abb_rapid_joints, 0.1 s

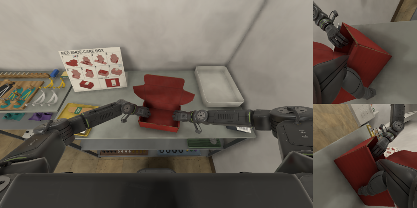R joints 61 47 -113 91 127 0 -95, 459 -139 32, 38 7 -92, 12 99 12, 13, tips 8 22 106, 18 46 100, 3 49 104, -13 45 97, -27 60 92. L joints 43 34 -77 78 77 -35 -75, 497 89 19, 39 3 -92, 15 98 9, 46, tips 13 -8 104, 17 -66 105, 3 -67 105, -10 -63 102, -23 -64 92. Torso joints 854. Base. Head 0 56. Camera 121 0 712, 56 0 -83, 0 -100 0
T_ROB_R: MoveAbsJ [60.8,46.8,-113.4,91.4,127.0,0.1,-94.5], vmax, fine, tool0;
T_ROB_R: g_MoveTo 12.6;
T_ROB_R: Set_thumb [7.6,22.1,106.4];
T_ROB_R: Set_index [17.8,45.8,100.4];
T_ROB_R: Set_middle [3.4,48.6,104.4];
T_ROB_R: Set_ring [-13.0,45.3,96.8];
T_ROB_R: Set_little [-26.7,59.5,91.7];
T_ROB_L: MoveAbsJ [42.5,33.6,-77.1,78.4,76.6,-35.2,-74.6], vmax, fine, tool0;
T_ROB_L: g_MoveTo 45.6;
T_ROB_L: Set_thumb [12.6,-8.3,104.5];
T_ROB_L: Set_index [17.0,-65.8,104.9];
T_ROB_L: Set_middle [3.1,-67.3,105.2];
T_ROB_L: Set_ring [-10.5,-62.6,102.2];
T_ROB_L: Set_little [-23.1,-64.3,91.8];
Set_torso [853.6];
Set_base [0.0,0.0,0.0];
Set_head [0.0,56.0];

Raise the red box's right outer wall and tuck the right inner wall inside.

T_ROB_R: MoveAbsJ [70.9,52.5,-119.5,103.0,127.7,4.3,-89.8], vmax, fine, tool0;
T_ROB_R: g_MoveTo 32.6;
T_ROB_R: Set_thumb [10.6,13.1,104.4];
T_ROB_R: Set_index [17.8,65.8,105.4];
T_ROB_R: Set_middle [3.4,61.6,105.4];
T_ROB_R: Set_ring [-13.0,61.3,100.8];
T_ROB_R: Set_little [-25.7,70.5,91.7];
T_ROB_L: MoveAbsJ [42.2,33.1,-77.3,77.2,76.4,-34.6,-75.3], vmax, fine, tool0;
T_ROB_L: g_MoveTo 46.1;
T_ROB_L: Set_thumb [12.8,-8.8,104.5];
T_ROB_L: Set_index [18.0,-67.9,105.8];
T_ROB_L: Set_middle [3.1,-67.0,105.2];
T_ROB_L: Set_ring [-10.5,-62.5,102.2];
T_ROB_L: Set_little [-23.0,-64.2,91.8];
Set_base [0.1,0.0,0.0];
Set_head [0.1,55.9];
